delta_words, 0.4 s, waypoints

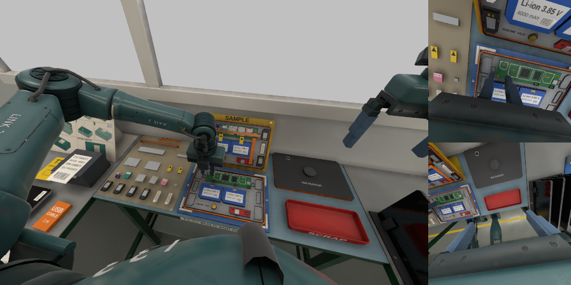R 324 208 214, 0 100 0, 98 0 -21, 110. L -23 457 336, 1 100 8, 98 0 -22, 24. Base. Head 12 43. Camera 1267, 0 69 73, 100 0 0

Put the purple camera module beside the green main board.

R down 1 tipaway 0 L left 151 tipaway 10 cw 1 tipright 2 B500500500
